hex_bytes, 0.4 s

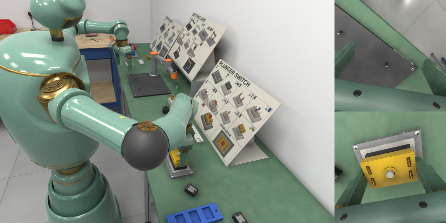R 65 584 586, -1 100 0, -28 0 96, 75. L -233 510 1227, 1 100 0, -69 0 73, 110. Base. Camera 1537, 2 56 83, 100 -4 0

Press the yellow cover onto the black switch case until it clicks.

7F6801879800800800681800800800800800800000800800800
